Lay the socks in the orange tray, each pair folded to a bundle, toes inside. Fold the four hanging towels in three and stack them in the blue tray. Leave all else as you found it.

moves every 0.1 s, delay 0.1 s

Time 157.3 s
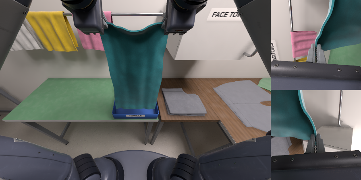C544 R529511345500550587500413550002e580532263 L480511345500550586500586450003e431533262 E500545

hold
hold
hold
hold
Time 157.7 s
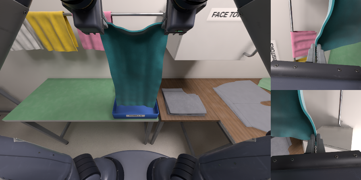C544 R529511345500550587500413550002e580532263 L480511345500550586500586450003e431533262 E500545

hold
hold
hold
hold
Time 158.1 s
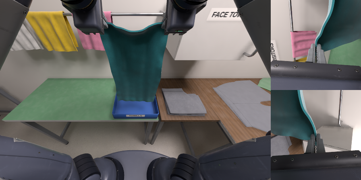C544 R529511345500550587500413550002e580532263 L480511345500550586500586450003e431533262 E500545

hold
hold
hold
hold
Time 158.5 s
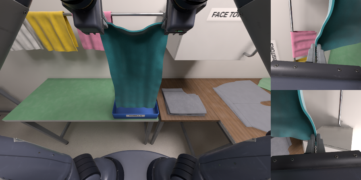C544 R529511345500550587500413550002e580532263 L480511345500550586500586450003e431533262 E500545

hold
hold
hold
hold
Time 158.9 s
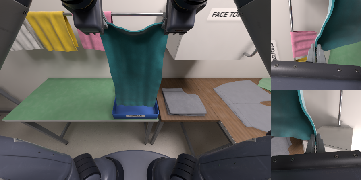C544 R529511345500550587500413550002e580532263 L480511345500550586500586450003e431533262 E500545

hold
hold
hold
hold
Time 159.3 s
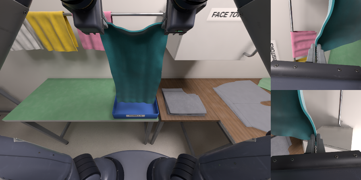C544 R529511345500550587500413550002e580532263 L480511345500550586500586450003e431533262 E500545

R500500501499500500500 L498500502
R501500504 L496500504499500500500
R501501507499500500500 L495501506
R501502508499500500500 L497502507498500500500
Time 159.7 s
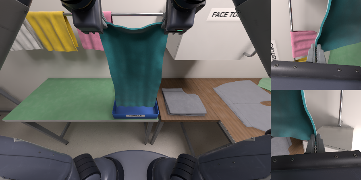C544 R529512346500551586500414551002e580532263 L479511346500551586500586449003e431533262 E500545

R501503510498500500500 L499503510498500500500
R501503512497500500500 L500504513497500500500
R500504516496500500500 L500504517497500500500
R500505520496500500500 L500505520496500500500
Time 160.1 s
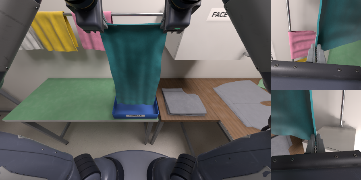C544 R530513351500554584500416554002e578532266 L479513352500554584500584446003e432532264 E500545

R500506523496500500500 L500506522497500500500
R500507524497500500500 L500506524497500500500
R500507524497500500500 L500507525497500500500
R500508525497500500500 L500508525496500500500
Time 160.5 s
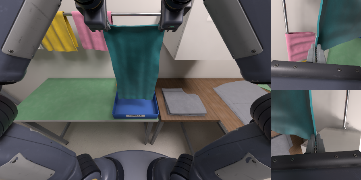C544 R529516361500558581500419558002e574532271 L479516362500558581500581442003e436532270 E500545

R500508524496500500500 L500508523497500500500
R501508522496500500500 L500508522497500500500
R500508519497500500500 L500508519497500500500
R500508516497500500500 L500509516496500500500
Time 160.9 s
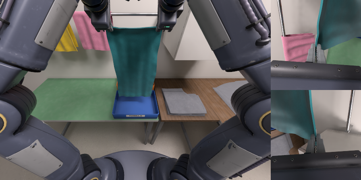C544 R530519371500563578500422563002e569532278 L479519371500562578500578438003e441533278 E500545

R500510514497500500500 L500510514497499500500
R500510512497500500500 L500510512498500500500
R500512510498500500500 L500511510498500500500
R501512509498500500500 L500512509497500500500
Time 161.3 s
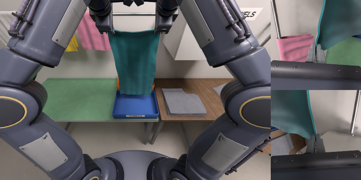C544 R529524377500566575500425566002e566533283 L479524378500565576500576435003e443534283 E500545

R501513508498500500500 L501513509497500500500
R500514508497500500500 L500513508498500500500
R500513506497500500500 L500513505498500500500
R500512503497500500500 L500512503498500500500
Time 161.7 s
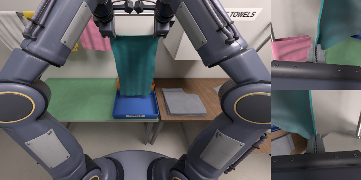C544 R530530381500568573500427568002e566534285 L479530382500568573500573432003e444535285 E500545

R500510501 L500511501498500500500
R500509500 L500510500
R500508499499500500500 L500508499499500500500
R500508499 L500508499
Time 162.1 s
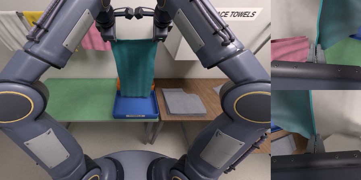C544 R530534382500570572500428570002e567534286 L479534383500570572500572430003e442535285 E500545

R500508500499500500500 L500508500499500500500
R500507499 L500506499499500500500
L500503498
L500501498
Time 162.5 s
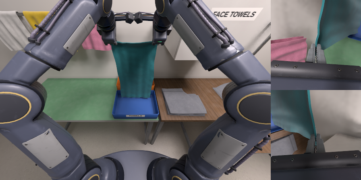C544 R530538383500571571500429571002e568534285 L479538383500571571500571429003e442535285 E500545

hold
R500500499
hold
hold
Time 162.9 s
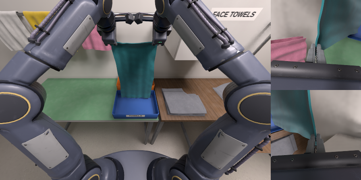C544 R530538383500571571500429571002e568534285 L479538383500571571500571429003e441535285 E500545

hold
L500499499
hold
hold
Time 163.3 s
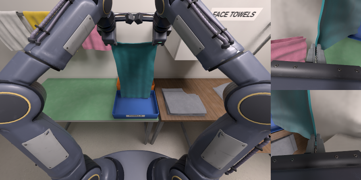C544 R530538383500571571500429571002e569534285 L479538383500571571500571429003e441535285 E500545

hold
hold
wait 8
R500502500 L500502500
R500506501 L500506501
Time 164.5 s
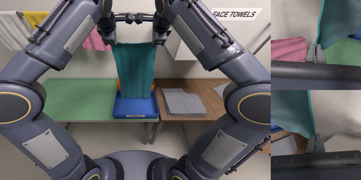C544 R530538383500571571500429571002e569534285 L479538383500571571500571429003e441535285 E500545

R500508501 L500508501
R500507500 L500507500
R500505499 L500505500
R500505498 L500505499
